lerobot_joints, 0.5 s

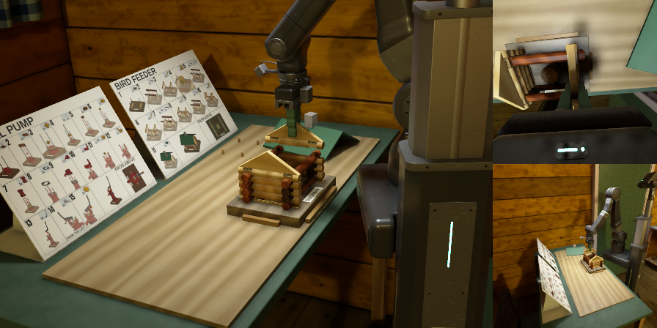R joints -71 23 117 0 40 3, 226 278 166, 0 0 -100, 92 -39 0, 11. Torso joints 443. Base. Camera -1163 256 669, 92 10 -39, 8 -100 -6
{"j1.pos": -70.7, "j2.pos": 23.3, "j3.pos": 116.9, "j4.pos": 0.1, "j5.pos": 39.7, "j6.pos": 3.4, "grip.pos": 10, "t1.pos": 443.4, "forward.pos": 0.0, "left.pos": 0.0, "turn_left.pos": 0.0}

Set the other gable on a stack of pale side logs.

{"j1.pos": -70.8, "j2.pos": 26.4, "j3.pos": 117.8, "j4.pos": 0.1, "j5.pos": 35.8, "j6.pos": 3.5, "grip.pos": 8, "t1.pos": 443.4, "forward.pos": -0.1, "left.pos": 0.0, "turn_left.pos": 0.0}
